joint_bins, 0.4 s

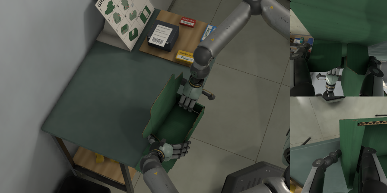R joints 94 32 -111 104 -62 -4 76, 527 -112 829, 10 13 -99, 9 99 14, 3, tips 0 1 142, 23 22 145, 0 21 146, -23 21 146. L joints 90 47 -122 95 -19 29 -32, 538 94 837, -1 -76 -65, 100 0 -1, 126, tips 0 87 138, 23 -78 144, 0 -81 143, -23 -80 143. Torso joints 701. Base. Camera 284 731 2371, 24 -45 -86, -92 -40 -5

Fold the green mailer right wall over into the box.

127 134 129 130 133 128 125 0 128 127 128 128 127 128 128 128 128 128 128 128 128 128 128 128 128 128 128 255 128 128 128 128 128 128 128 128 128 128 128 128 128 128 128 128
